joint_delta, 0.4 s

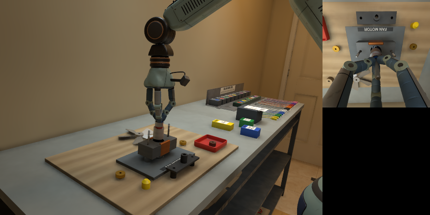R joints -16 25 93 0 59 -45, 474 143 155, -8 2 -100, 49 87 -2, 2, tips 0 -10 147, 11 3 147, -6 3 145. Torso joints 286. Base. Camera 44 697 353, 59 -77 -24, -78 -62 7

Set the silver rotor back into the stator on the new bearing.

R504507489509517492498t500511494i484490491m513495492 B500500500
